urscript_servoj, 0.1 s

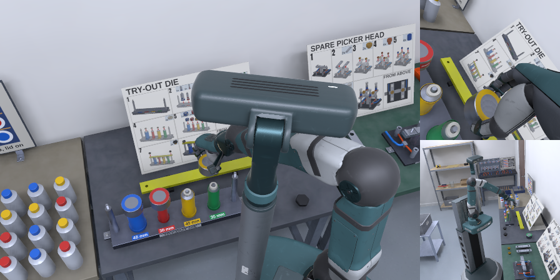R joints -66 0 127 16 -1, 231 422 195, 1 -1 -100, 40 92 -1, 51, tips 15 14 124, 21 80 125, 4 79 126. Torso joints 625. Base. Camera -392 78 1166, 56 30 -77, 46 -89 -1
servoj([-1.1527, -0.0025, 2.2183, 0.2869, -0.0149])
rq_move(120)
set_thumb([0.015, 0.014, 0.124])
set_index([0.021, 0.080, 0.125])
set_middle([0.004, 0.079, 0.126])
set_torso([0.625])
set_base([0.000, 0.000, 0.0000])

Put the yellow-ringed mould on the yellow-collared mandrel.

servoj([-1.2702, -0.0055, 2.2076, 0.2920, -0.0039])
rq_move(160)
set_thumb([0.016, 0.033, 0.121])
set_index([0.020, 0.067, 0.123])
set_middle([0.004, 0.071, 0.124])
set_base([0.000, 0.000, 0.0003])
